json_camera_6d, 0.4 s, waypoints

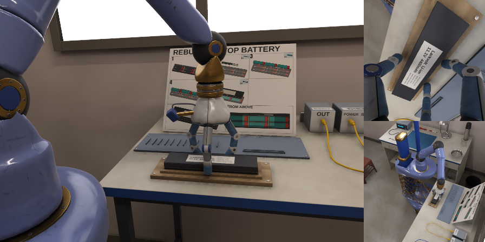R 70 88 656, 5 97 25, 23 -25 94, 84, tips 0 -59 147, 35 28 145, -36 29 146. Base. Camera 315, -5 -95 -31
{"arm": {"position": [0.070, 0.088, 0.656], "rotation": [-0.971, -0.015, 0.238, 0.234, -0.252, 0.939], "gripper": 0.084, "thumb": [0.000, -0.059, 0.147], "index": [0.035, 0.028, 0.145], "middle": [-0.036, 0.029, 0.146]}, "base": [0.000, 0.000, 0.000]}

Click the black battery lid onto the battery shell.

{"arm": {"position": [0.067, 0.047, 0.636], "rotation": [-0.972, -0.015, 0.236, 0.233, -0.252, 0.939], "gripper": 0.142, "thumb": [0.000, -0.080, 0.147], "index": [0.070, 0.040, 0.146], "middle": [-0.070, 0.040, 0.146]}, "base": [0.000, 0.000, 0.000]}
